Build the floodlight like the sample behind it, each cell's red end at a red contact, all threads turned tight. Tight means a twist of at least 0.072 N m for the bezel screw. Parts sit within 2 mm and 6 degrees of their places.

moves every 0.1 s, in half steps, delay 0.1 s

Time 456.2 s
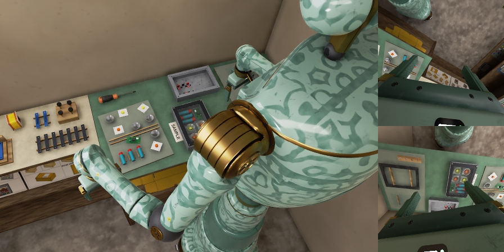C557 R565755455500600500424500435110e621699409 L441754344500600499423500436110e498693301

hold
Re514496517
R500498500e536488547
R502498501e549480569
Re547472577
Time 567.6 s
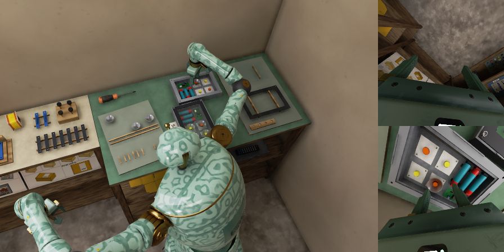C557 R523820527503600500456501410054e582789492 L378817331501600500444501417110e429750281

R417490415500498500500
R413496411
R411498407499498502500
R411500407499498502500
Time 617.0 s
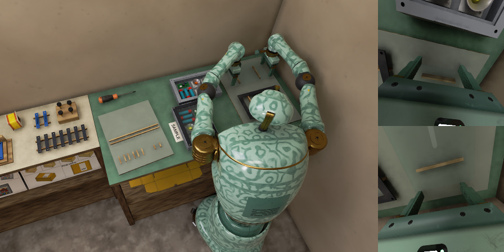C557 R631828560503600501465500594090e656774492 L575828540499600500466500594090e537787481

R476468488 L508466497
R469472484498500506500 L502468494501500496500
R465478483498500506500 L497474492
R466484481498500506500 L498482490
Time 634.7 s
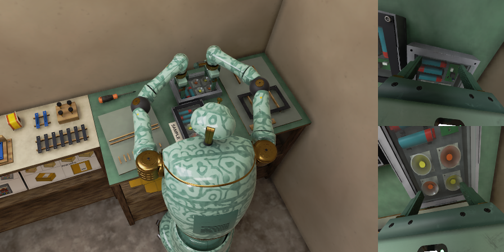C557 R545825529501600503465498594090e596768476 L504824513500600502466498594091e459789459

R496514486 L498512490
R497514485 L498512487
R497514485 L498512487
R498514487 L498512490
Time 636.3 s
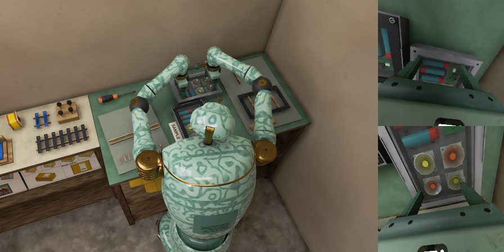C557 R546825527500600503465498594091e599767476 L504824511500600503465497594090e457789458

hold
L500510494
R500510494 L500510494
R500512497 L500512494
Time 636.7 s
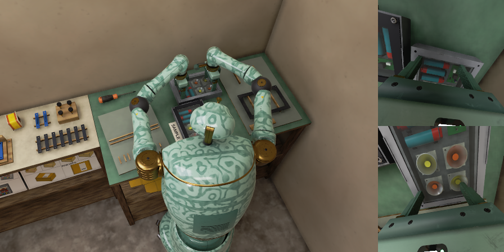C557 R546825526501600500464500593089e599767476 L504825511501600501464500593089e457789458

R498512499 L498512496
hold
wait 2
R501490498500498500500 L500488497
R507470495500494500500 L494462495
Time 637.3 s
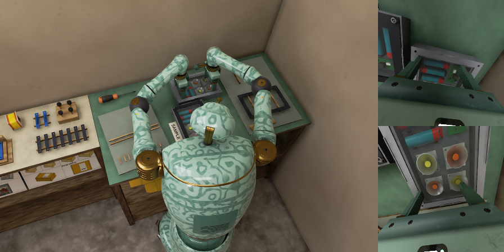C557 R546825526501600500464500593089e599768476 L504825511501600500464500593089e458789459

R527462487500474500500 L474438488
R551470475500450500460 L449434480
R577486469499428502460 L417452476
R592494463499412502460 L392468473
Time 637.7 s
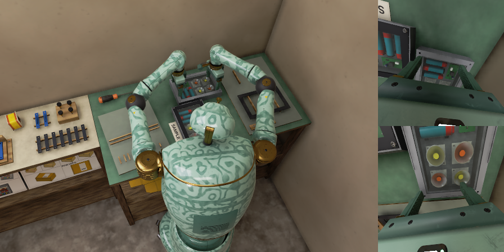C557 R551819523501600500447500585090e605765475 L499815509500600501465499594090e452781457

R602498458498404499475 L377484465497500500500
R603498454498402499500 L374494463
R604500455498402499500 L374500463
R606502457498400499500 L373502464e413492433
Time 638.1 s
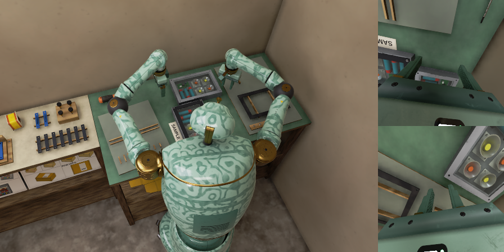C557 R571818516501600500406501535036e627769469 L475810502500600501465500594090e433779448

R604502455498400499500 L373502464
R603500457498400499500 L375500464
R605502458498400499500 L396500468
R603502457498402499500 L420500476499500502500
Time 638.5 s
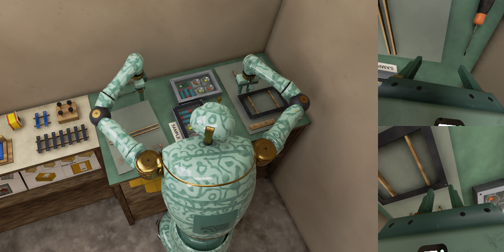C557 R593818507501600501407501464036e645776459 L449810494500600500465500594090e416778434

R604502455498402499500 L456500486
R604502455498400499500
R606502457498400499500
R603504457498402499500
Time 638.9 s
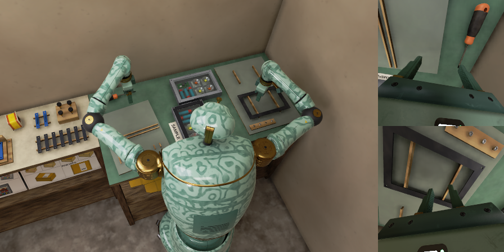C557 R614818499501600501453501412036e659782444 L438811491500600500465500594090e412779428

R595508460498410499500
R584514464498420499500
R566516472498438499500
R545512481500456500500
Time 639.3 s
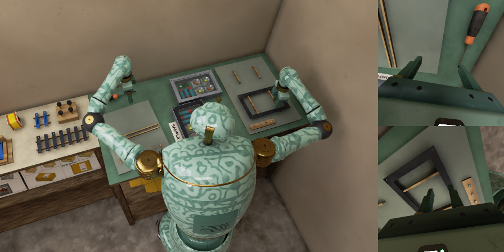C557 R634820491501600500516500401036e667784429 L438811491500600500465500594090e412779428

R522506490500476500500
R507502495
R501500498
hold
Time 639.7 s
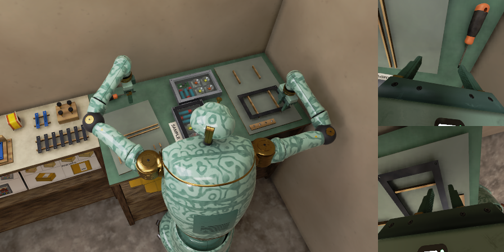C557 R640822489501600500536499407036e669784424 L438811491500600500465500594090e412779428

R500502500
R496510502
R493522502
R494528500501500498500
R498528499
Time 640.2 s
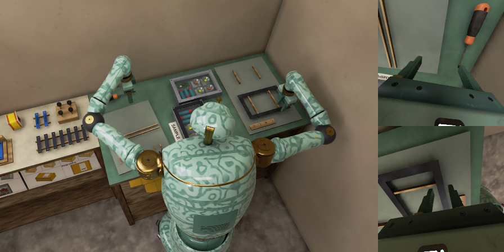C557 R640824489501600500536499407036e669784424 L438811491500600500465500594090e412779428

R501522498 L498498499
R500514500
hold
hold
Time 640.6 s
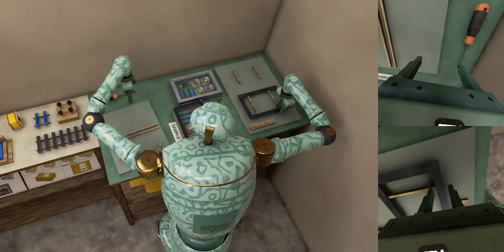C557 R640829489502600500536500407035e669785423 L438810491500600500465500594090e412779428

hold
R498502499499500502475
hold
hold
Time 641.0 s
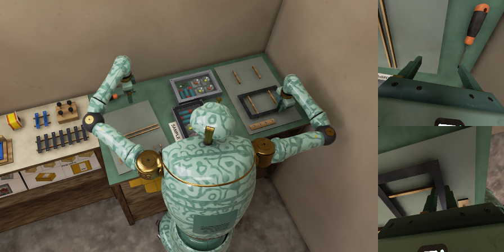C557 R639829489502600500536500407019e669785423 L438811491500600500465500594090e412779428

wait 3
R500478497
R496454499
R475442505
R448446511
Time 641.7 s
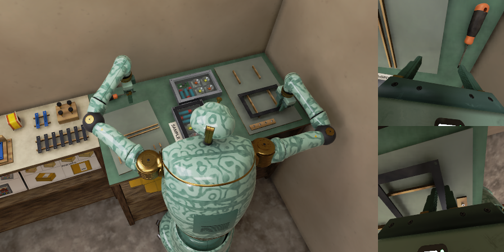C557 R639825489502600500536499407019e669785424 L438811491500600500465500594090e412779428

R416460518
R393472524
R377486526
R373494528
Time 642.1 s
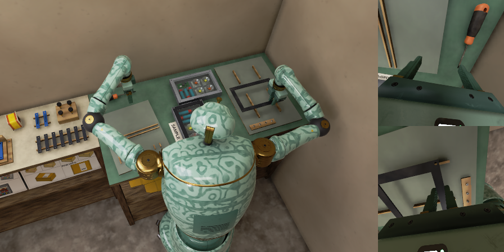C557 R623816492502600500536499407019e663784437 L438810491500600500465500594090e412779428

R373498528
R374498526
R373498528
R373498528
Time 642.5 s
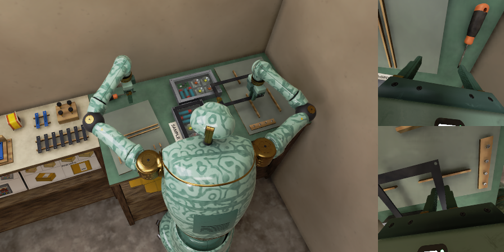C557 R597816498502600500536499407019e650782455 L438811491500600500465500594090e412779428

R373500528
R374504526
R386514526
R401524523
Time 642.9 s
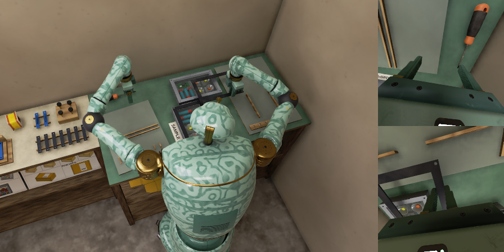C557 R570816503502600500536499407019e631780469 L438811491500600500465500594090e412779428

R428528517
R451524511
R475514505
hold
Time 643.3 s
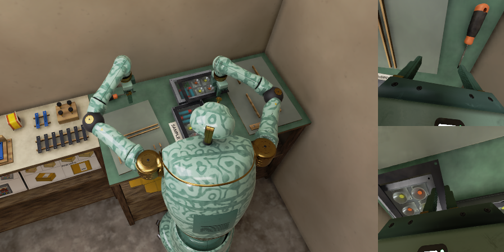C557 R554821507502600500536499407019e617783475 L438811491500600500465500594090e412779428

hold
hold
R486500507
R471502512
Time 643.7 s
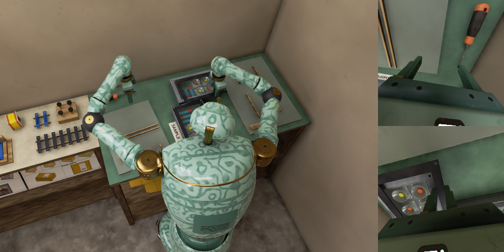C557 R553822507502600500536500407019e616783475 L438811491500600500465500594090e412779428

R464504514
R467506514
R478508510
R488508505
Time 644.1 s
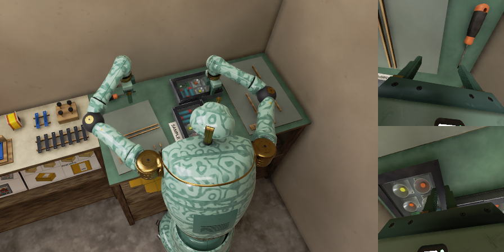C557 R546823510502600500536499407019e609784477 L438811491500600500465500594090e412779428

R494506500
R498504499
R500504497
R501502498500500500500
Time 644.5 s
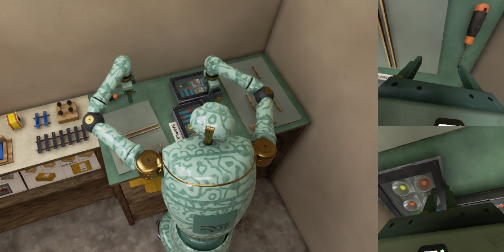C557 R544825511501600501536500407019e607785477 L438811491500600500465500594090e412779428

R504502495
R507502495
R507504495
hold
hold
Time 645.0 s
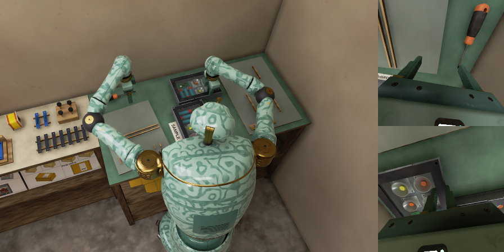C557 R545825510501600501536500407019e608785477 L438811491500600500465500594090e412779428

hold
R503504500500500500510
R503504500500500500509
hold
hold
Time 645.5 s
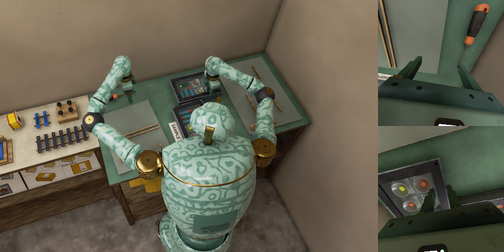C557 R545825510501600501536501407029e608786477 L438811491500600500465500594090e412779428

R501502498
hold
hold
hold
R498502499498500499482
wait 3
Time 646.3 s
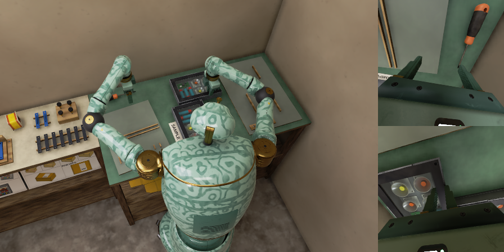C557 R545825510501600501536500407019e608785477 L438810491500600500465500594090e412779428

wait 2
R501500498
R500496500
R496494502
R493496502
R493500502
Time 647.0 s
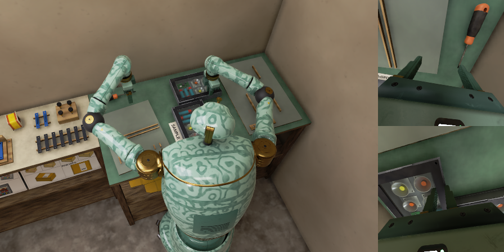C557 R545825510502600500536499407019e607785477 L438810491500600500465500594090e412779428

R496504502
R496504502502500501500
hold
R501502498
R507502495
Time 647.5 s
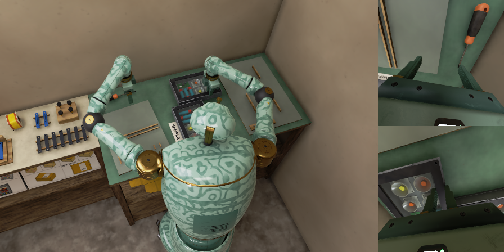C557 R545825510502600500536499407019e607785477 L438810491500600500465500594090e412779428

R507504495
hold
hold
hold
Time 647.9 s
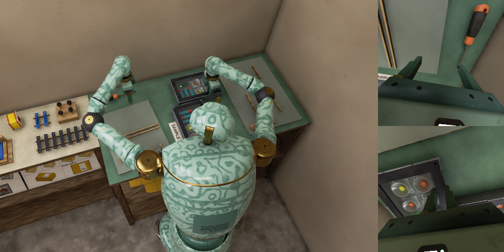C557 R545825510501600501536500407019e608785477 L438811491500600500465500594090e412779428

R503504500
R503504500500500500510
R503504500500500500509
hold
hold
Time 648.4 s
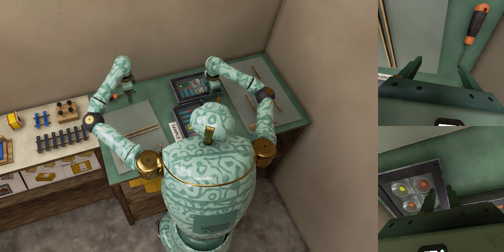C557 R545825510501600501536501407029e608785477 L438811491500600500465500594090e412779428

hold
hold
R501502498
R498502499498500499481
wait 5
R500500500
R500496500
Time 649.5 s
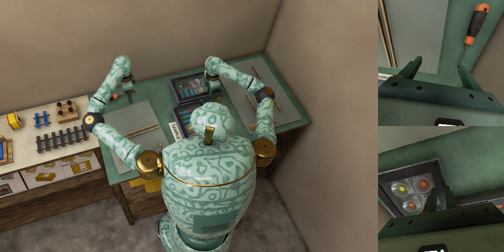C557 R545825510501600500536500407019e608785477 L438810491500600500465500594090e412779428

R496496502
R493494502
R493498502
R493502502
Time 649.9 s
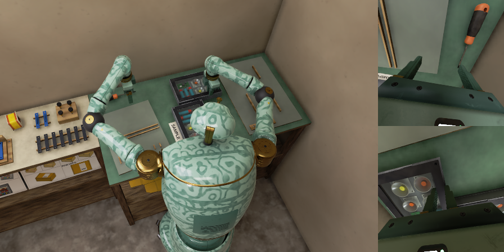C557 R545825510502600500536499407019e607785477 L438810491500600500465500594090e412779428

R494504500
R496502502
R501502498
R505502497
R507504495502500501500e508512499
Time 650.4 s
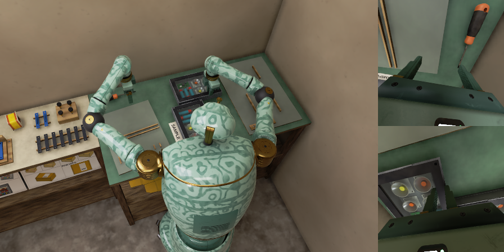C557 R545825510502600500536499407019e607785477 L438810491500600500465500594090e412779428

hold
hold
hold
R501504498
R501504498500500500510
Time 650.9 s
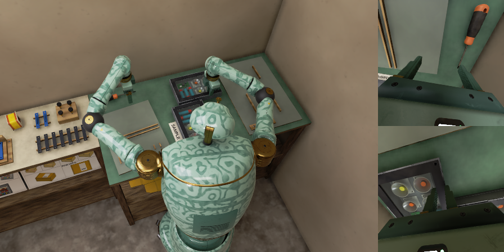C557 R545825510501600501536501407019e608786477 L438811491500600500465500594090e412779428

hold
hold
hold
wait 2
R508484497
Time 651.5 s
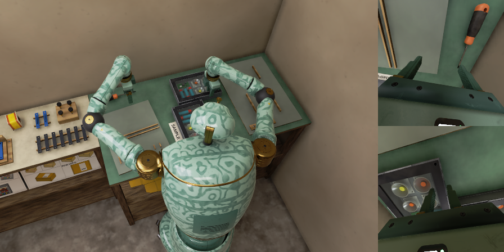C557 R545825510501600501536501407030e608786477 L438811491500600500465500594090e412779428

R516468490498498499500
R540464479500494500500
R564474465500492500488
R592484455500490500500
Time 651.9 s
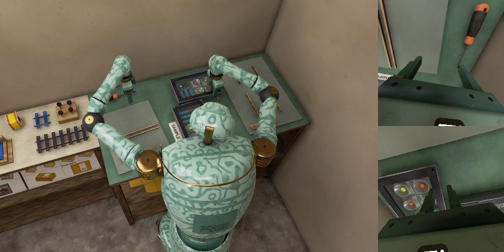C557 R551820507501600501538501408029e612783476 L438811491500600500465500594090e412779428

R608492445498486499500
R613496442497486500500
R615498440497486500500
R615500440498486499500e600512427
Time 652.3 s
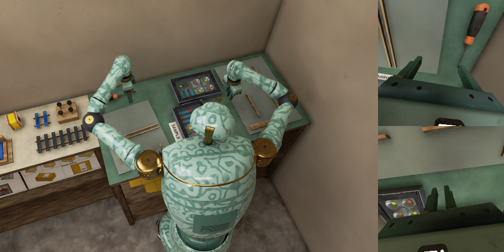C557 R573818497500600501546501411017e634782468 L438811491500600500465500594090e412779428

R615500440498486499500e595516418
R615500440498486499500
R615498440498486499500
R615500440498486499500
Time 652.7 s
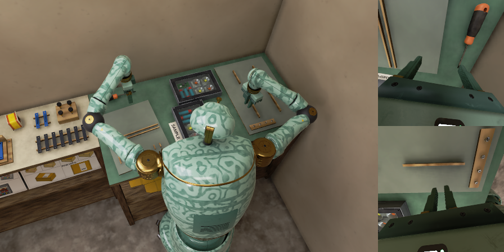C557 R597818485501600501555501416017e654785451 L438811491500600500465500594090e412779428

R613504442498486499500
R603514448498486499500
R589522455498488499500
R567524465498492499500
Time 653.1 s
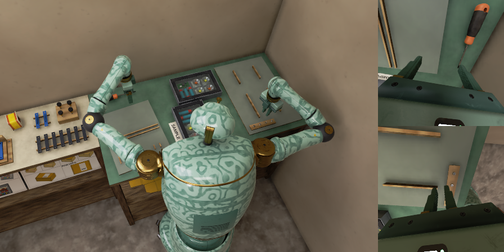C557 R619820475501600500563500422017e668784427 L438810491500600500465500594090e412779428

R546520477498494499500
R525512487
hold
hold
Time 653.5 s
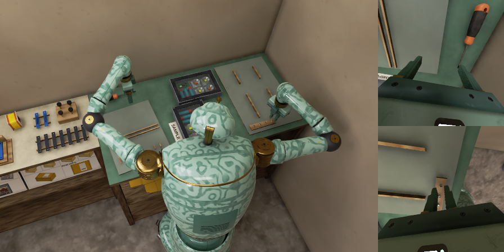C557 R628824471501600500566499425017e671783415 L438811491500600500465500594090e412779428

hold
R500516500
R499532502503500500500
R500534500
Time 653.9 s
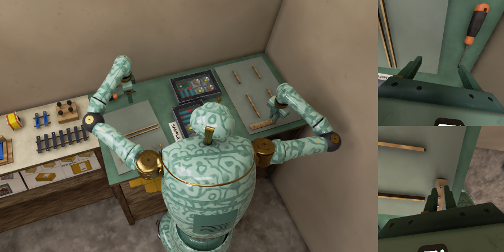C557 R628826471501600500566499425017e671783414 L438811491500600500465500594090e412779428

R500522500
R500510500
hold
hold
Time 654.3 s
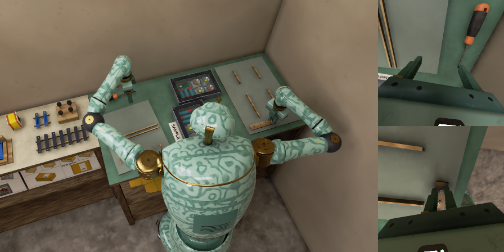C557 R628831471501600501566500425017e671783413 L438811491500600500465500594090e412779428

R500498497500500500483
hold
hold
hold
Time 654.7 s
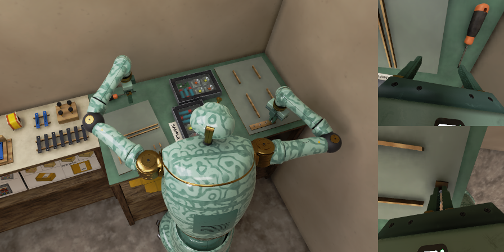C557 R628830471501600501566500425008e671783413 L438811491500600500465500594090e412779428

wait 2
R497474500
R490448502500496500500
R464434517500484500500
R434438530500468500500
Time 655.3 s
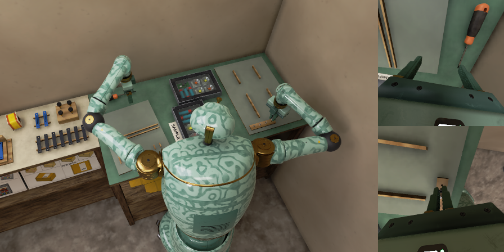C557 R626824471501600501567500426008e671783415 L438810491500600500465500594090e412779428

R406456545497454500500
R385476551499446502500e443502630
R375490553500442500500e431490626
R372494551502440501500e423486613
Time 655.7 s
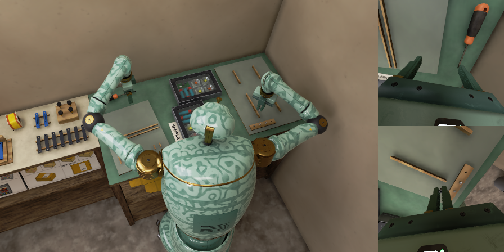C557 R606816481501600500588499452008e663785438 L438811491500600500465500594090e412779428

R369498548502438501500e411482606
R367500544502438501500
R367500535502438501500
R365500531500438503500e389498576
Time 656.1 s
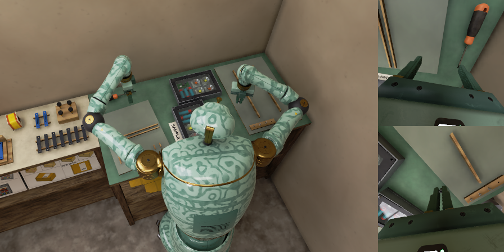C557 R578815490502600500600498495008e645781460 L438811491500600500465500594090e412779428

R364500526500440503500e383498565
R362500519502440501500
R362500513502438501500e376504543
R360500509500438503500e372502532
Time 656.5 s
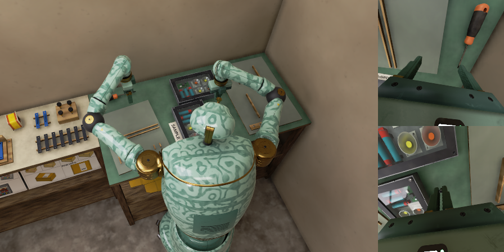C557 R550815494502600500593499538008e620781474 L438811491500600500465500594090e412779428

R361500505502438504500
R364502502503440503500
R372510498502446501500e376512496
R386518494502452501500e389516488
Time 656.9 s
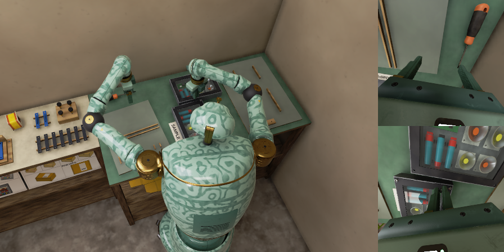C557 R522816495501600500568499573008e592782478 L438811491500600500465500594090e412779428

R413522497502462501500e415522485
R442520497500474503500
R470512498500486503500
hold
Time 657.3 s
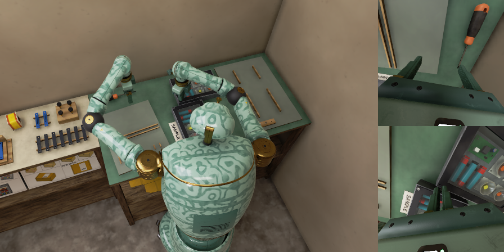C557 R505820494501600500549500587008e573785475 L438811491500600500465500594090e412779428

hold
hold
R500500500
R499504502502500501500
R499506502
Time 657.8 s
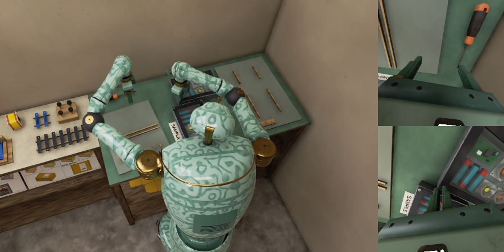C557 R505820494500600500548500588008e572786475 L438811491500600500465500594090e412779428

R500508500
R500508500
hold
R502502501
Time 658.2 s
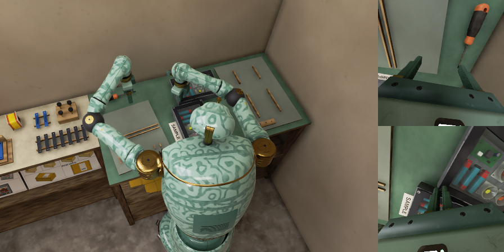C557 R505822494500600501548500588008e572788475 L438811491500600500465500594090e412779428

hold
R504500501
hold
R500500497
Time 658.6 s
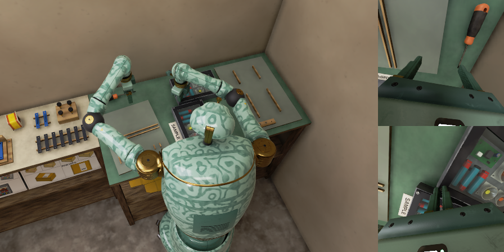C557 R505822495500600501548500588008e572788475 L438811491500600500465500594090e412779428

R500504497
R500508497
R501512498
R500512500
